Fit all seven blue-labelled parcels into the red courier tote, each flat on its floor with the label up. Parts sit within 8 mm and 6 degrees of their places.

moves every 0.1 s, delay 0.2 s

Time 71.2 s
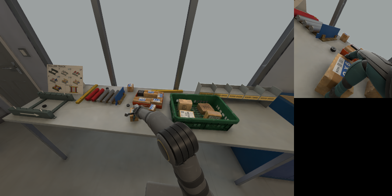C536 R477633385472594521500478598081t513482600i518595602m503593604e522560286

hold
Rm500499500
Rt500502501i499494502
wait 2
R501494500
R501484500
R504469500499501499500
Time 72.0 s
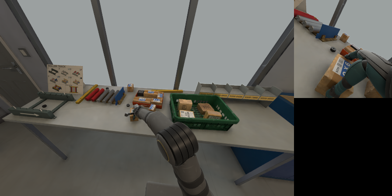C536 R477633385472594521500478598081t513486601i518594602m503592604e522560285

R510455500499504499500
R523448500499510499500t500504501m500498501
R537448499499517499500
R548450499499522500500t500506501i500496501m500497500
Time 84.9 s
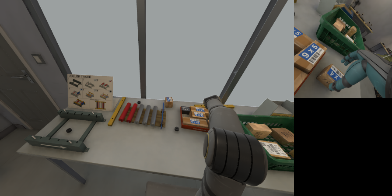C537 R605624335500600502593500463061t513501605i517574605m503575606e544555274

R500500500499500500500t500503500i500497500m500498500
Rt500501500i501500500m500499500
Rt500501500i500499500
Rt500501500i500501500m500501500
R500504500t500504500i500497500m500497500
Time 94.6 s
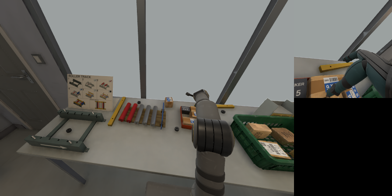C537 R597615392512594533576470557081t512489603i518586605m503590605e544562289

hold
hold
B501508500
B503522500
B505538500
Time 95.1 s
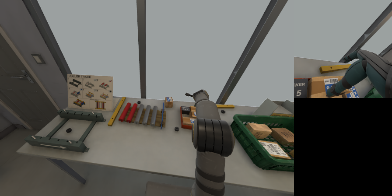C537 R597615393513593533574469559081t512489603i518586605m503590605e543562289

B506550500
B506557500
B506557500
B506550500
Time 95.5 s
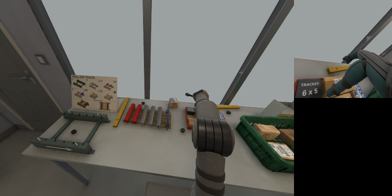C537 R593614395513593533574469559081t512489603i518587605m503590605e540561291

B505537500
B503520500
hold
hold
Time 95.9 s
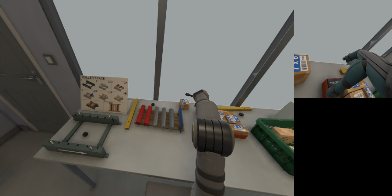C537 R594615392513593533574469559081t512489603i518587605m503590605e541562289

hold
hold
hold
hold
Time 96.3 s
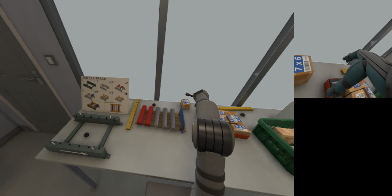C536 R594612394513593533575469559081t512489603i518587605m503590605e541559291

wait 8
R498501503499497497500
R495502506498493495500
R491504511496488491500
R488505515495484488500
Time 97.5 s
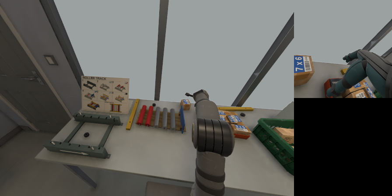C536 R594612395514593533573468560081t512489603i518588605m503590605e541560291

R487506517493482486500
R486506518491482485500
R487507518489482485500
R486507518488482485500
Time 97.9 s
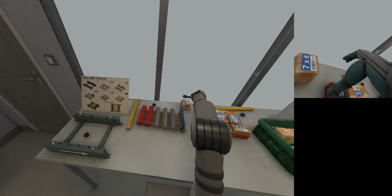C536 R591614399520593530558464573081t512489603i518588605m503590605e542561293

R487507517487483485500
R487507517486483485500
R488506517485484486500
R488506517484485487500
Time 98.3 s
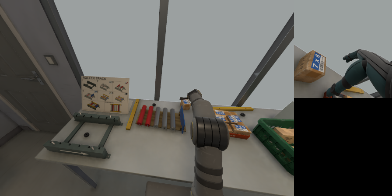C536 R587616404530593524539466586081t512489603i518588605m503590605e543563296

R489506517483486487500
R488507517482486487500
R488507516482486488500
R489507515482487489500
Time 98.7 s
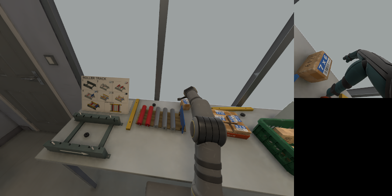C536 R583618409541590514519477595081t512489603i518588604m503590605e546568301

R492509512486489492500
R495511508489492494500
R497509504
hold
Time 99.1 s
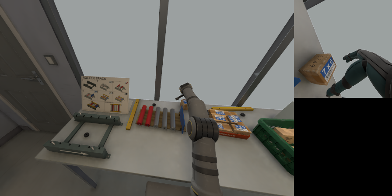C536 R580621414551586502502496600081t512489603i518588604m503590605e548578309

hold
hold
hold
hold
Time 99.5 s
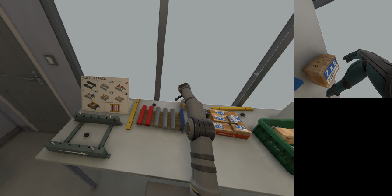C536 R579622414553585500499500600081t512489603i518588604m503590605e548580310

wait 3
R501506501t500503502i500498501m501496501
R501512501
R500518501
R500519500m500499500
R500518499
R501516499
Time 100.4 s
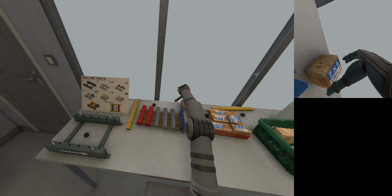C536 R579626415553585500499500600081t512492604i518587605m504587605e548580310

R501511500
hold
R500502500
Rt500504500i500498500m500497500
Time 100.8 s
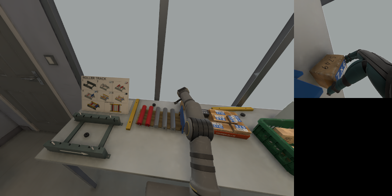C536 R579631415553585500499500600081t512492604i518587605m504586605e548581311

Rt500506500i500496500m500495500
Rt500506500i500495500m500495500
Rt500505500i500495500m500495500
Rt500501500i500499500m500495500
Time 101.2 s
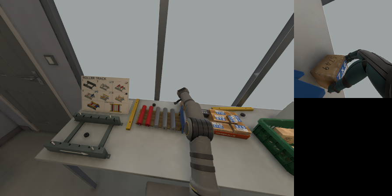C536 R579631415553585500499500600074t513497604i518583605m504583605e548581311

Rt500503500i500499500m499500500
Rt500507501i500497501m500499500
Rt500512501i500494501m500498500
Rt500513501i500492501m500496500
hold
Rt500512501i500492501m500495500
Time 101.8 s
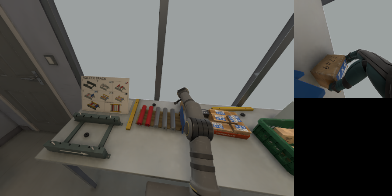C536 R579631415553585500499500600068t513500604i518580605m503580605e548581311

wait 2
R501491500
R501482499
R505469494502500502500
R510461486504501504500
R519457474506502507500
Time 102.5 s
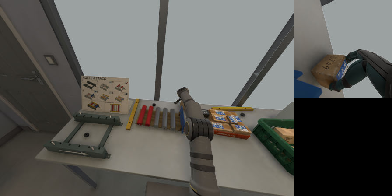C536 R579628415553585500499500600067t513500605i518580606m504580605e548580310

R527457462508504510500
R533461453508505510500
R536466448506507509500
R537476446502508504500
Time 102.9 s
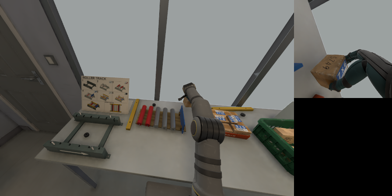C536 R585616407546588505502493600067t513500605i518580606m504580605e552567299

R538485445497510500500
R538494446493511494500
R535501450490511491500
R527507461490509490500
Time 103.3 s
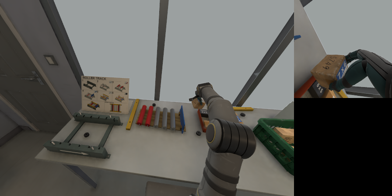C536 R597608390543590504511491599067t513500605i518580606m504580605e553558286

R518511473492506492500
R510510485
hold
hold
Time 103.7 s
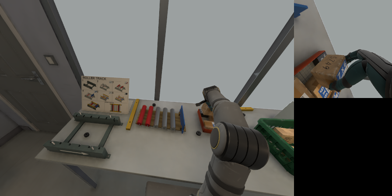C536 R605610378551586492519498598067t513500605i518580606m504580605e551556283

R501500500
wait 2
R500505500500501500500
R500511500500502500500
R500515500
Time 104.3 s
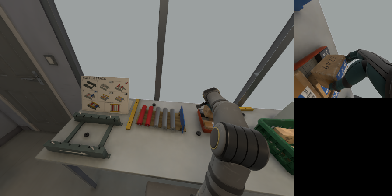C536 R606611376552585489520500598067t513500605i518580606m504580605e551556283

R500516500
R500518500
R500521500
R500524500
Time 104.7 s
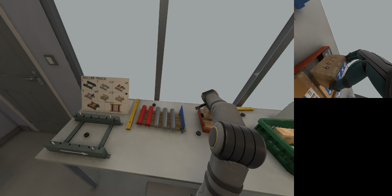C536 R606616376552585489522500598067t513500605i518580606m504580605e550557284

R501525500
R501525500
R501524500
R500520500
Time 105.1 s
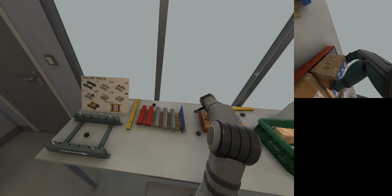C536 R606623376552585488522500598067t513500605i518580606m504580605e550558287

R500515500
R500509500
R500505500
hold
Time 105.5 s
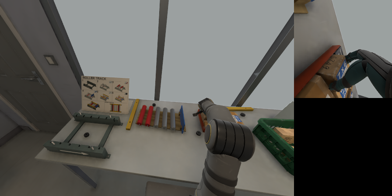C536 R606630376552585489522500598067t513500605i518580606m504580605e550559289

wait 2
Rt500506500i499496500m500498500
Rt501500500i501500500m500500501
Rt500499500i500501500m500501500
Rt500499500i500502500m500502500
Rt500499500i500502500m500502499
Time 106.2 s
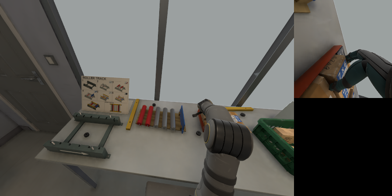C536 R606630376552585489522500598072t512498604i518582605m504582605e550559289

Rt500498501i500503501m500503500
Rt500496500i500503500m500503500
Rt500498500
hold
Rm500501500
hold
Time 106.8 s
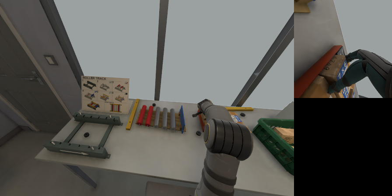C536 R606630376552585489522500598078t512494605i518585605m503585605e550559289

Ri500499500
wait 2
R501492500
R501483500
R500471500500500501500t500499500i500501500
R500463499501500502500
R498459496505499506500t501499500
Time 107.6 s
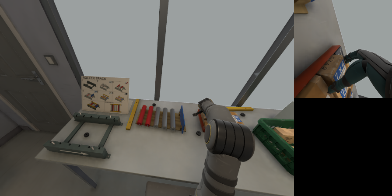C536 R606626376552585488522500598078t512494605i518585605m503586605e550558287

R497461491509498511500
R497465487513497514500
R496469485515497516500
R496472485516497517500
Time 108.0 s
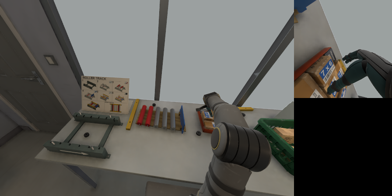C536 R605614374544590496521494598080t513493604i518585605m503586605e551555280

R496473485516497517500
R496474486515497516500
R496476487514497515500
R496480490512497512500
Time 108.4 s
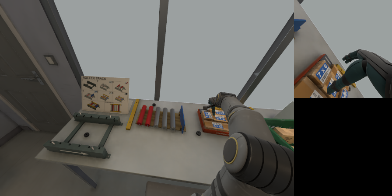C536 R603607370529595511519483597080t513493604i518585605m503586605e551552272

R498485493510498510500
R498491496
hold
hold
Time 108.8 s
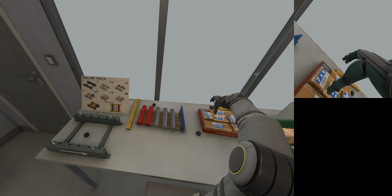C536 R602600367515596525520472594080t513493604i518585605m503586605e550550266

hold
hold
hold
hold
